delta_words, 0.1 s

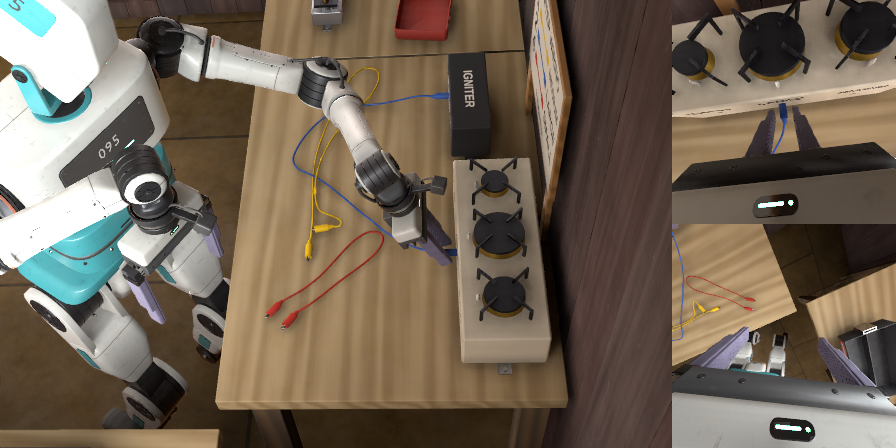R -336 1112 721, 0 100 0, -57 0 -82, 128. L 69 1376 931, 43 90 -2, -4 0 -100, 32. Base. Camera 1430, -8 80 59, 100 10 0

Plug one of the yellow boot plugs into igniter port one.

R right 0 L left 3 up 5 B500500500
